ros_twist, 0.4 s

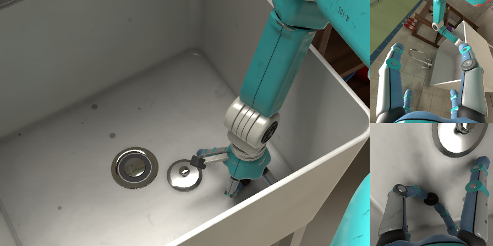R 234 -464 8, -1 0 -100, -31 -95 0, 23, tips 0 -19 111, 93 0 111, 0 18 111, -92 0 112. L 436 66 531, -16 -98 -7, -94 18 -31, 126, tips 0 73 123, 73 0 123, 0 -73 123, -73 0 123. Camera 201 48 1056, 14 -49 -86, -97 -25 -1

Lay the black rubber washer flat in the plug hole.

right_twist: {linear: {x: 0.057, y: 0.008, z: 0.040}, angular: {x: 0.00, y: 0.00, z: 0.00}}
right_gripper: {position: 0.008}
right_thumb: {thumb_x: 0.000, thumb_y: 0.000, thumb_z: 0.000}
right_index: {index_x: 0.000, index_y: 0.000, index_z: 0.000}
right_middle: {middle_x: 0.000, middle_y: 0.000, middle_z: 0.000}
right_ring: {ring_x: 0.000, ring_y: 0.000, ring_z: 0.000}
left_twist: {linear: {x: 0.000, y: 0.000, z: 0.000}, angular: {x: 0.00, y: 0.00, z: 0.00}}
left_gripper: {position: 0.126}
left_thumb: {thumb_x: 0.000, thumb_y: 0.000, thumb_z: 0.000}
left_index: {index_x: 0.000, index_y: 0.000, index_z: 0.000}
left_middle: {middle_x: 0.000, middle_y: 0.000, middle_z: 0.000}
left_ring: {ring_x: 0.000, ring_y: 0.000, ring_z: 0.000}
